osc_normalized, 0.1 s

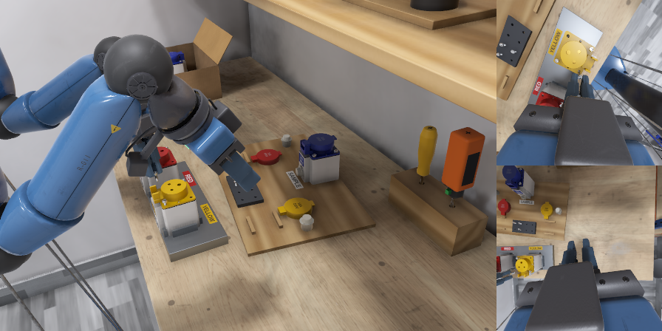R 439 -279 257, 53 8 -85, 14 -99 0, 15. L 340 -5 143, 7 -23 -97, -95 -30 0, 8. Base. Camera 264 -786 614, 28 79 -54, 92 -38 -7

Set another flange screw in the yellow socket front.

[0.000, 0.000, 0.000, 0.000, 0.000, 0.000, 0.68, 0.000, 0.000, 0.000, 0.000, 0.000, 0.000, 0.89, 0.000, 0.000, 0.000]
